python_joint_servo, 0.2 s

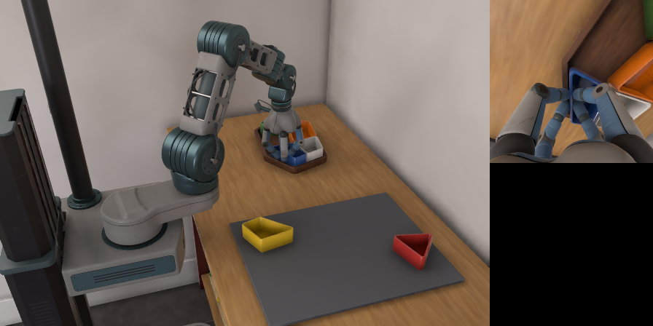R joints -10 -30 24 107 1 46 53, 530 276 48, 5 2 -100, 97 -25 4, 15, tips 0 -17 156, 17 0 156, 0 17 156, -17 0 156. Torso joints 532. Base. Camera 108 -991 834, 19 83 -52, 97 -25 -4
arm.servo_j([-0.168, -0.525, 0.419, 1.862, 0.019, 0.810, 0.928])
arm.gripper.move(0.015)
arm.move_thumb(0.000, -0.017, 0.156)
arm.move_index(0.017, 0.000, 0.156)
arm.move_middle(0.000, 0.017, 0.156)
arm.move_ring(-0.017, 0.000, 0.156)
torso.move(0.532)
base.move(0.000, 0.000, 0.000)

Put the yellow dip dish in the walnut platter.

arm.servo_j([-0.169, -0.522, 0.392, 1.854, 0.020, 0.844, 0.926])
arm.gripper.move(0.018)
arm.move_thumb(0.000, -0.019, 0.157)
arm.move_index(0.019, 0.000, 0.157)
arm.move_middle(0.000, 0.019, 0.157)
arm.move_ring(-0.019, 0.000, 0.157)
